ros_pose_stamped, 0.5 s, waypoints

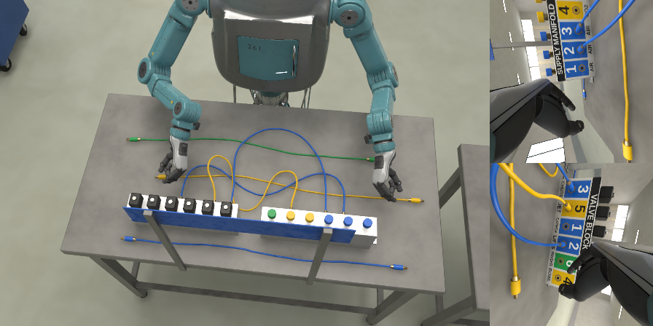R 549 -286 101, 38 -66 -65, 86 50 0, 14, tips 15 26 124, 16 67 125, 7 43 74. L 532 437 104, 40 66 -63, -89 44 -10, 14, tips 15 -26 124, 15 -68 125, 6 -43 74. Base. Camera 1147 112 1427, -45 -10 -89, -13 99 -4
right_pose: {position: {x: 0.5487, y: -0.2863, z: 0.1006}, orientation: {x: 0.452, y: 0.787, z: -0.208, w: 0.363}}
right_gripper: {position: 0.0142}
right_thumb: {thumb_x: 0.0152, thumb_y: 0.0260, thumb_z: 0.1239}
right_index: {index_x: 0.0156, index_y: 0.0674, index_z: 0.1255}
right_middle: {middle_x: 0.0067, middle_y: 0.0430, middle_z: 0.0737}
left_pose: {position: {x: 0.5323, y: 0.4372, z: 0.1038}, orientation: {x: -0.494, y: 0.757, z: 0.187, w: 0.386}}
left_gripper: {position: 0.0139}
left_thumb: {thumb_x: 0.0152, thumb_y: -0.0265, thumb_z: 0.1241}
left_index: {index_x: 0.0153, index_y: -0.0677, index_z: 0.1254}
left_middle: {middle_x: 0.0062, middle_y: -0.0431, middle_z: 0.0738}
base: {forward: 0.0000, left: 0.0000, turn_left: 0.000}

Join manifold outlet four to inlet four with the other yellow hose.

right_pose: {position: {x: 0.5178, y: -0.3153, z: 0.0738}, orientation: {x: 0.639, y: 0.643, z: -0.298, w: 0.300}}
right_gripper: {position: 0.0152}
right_thumb: {thumb_x: 0.0156, thumb_y: 0.0262, thumb_z: 0.1239}
right_index: {index_x: 0.0155, index_y: 0.0678, index_z: 0.1251}
right_middle: {middle_x: 0.0066, middle_y: 0.0431, middle_z: 0.0739}
left_pose: {position: {x: 0.5046, y: 0.5147, z: 0.0780}, orientation: {x: -0.647, y: 0.631, z: 0.303, w: 0.301}}
left_gripper: {position: 0.0138}
left_thumb: {thumb_x: 0.0151, thumb_y: -0.0259, thumb_z: 0.1241}
left_index: {index_x: 0.0150, index_y: -0.0675, index_z: 0.1253}
left_middle: {middle_x: 0.0061, middle_y: -0.0434, middle_z: 0.0737}
base: {forward: 0.0002, left: 0.0000, turn_left: 0.000}
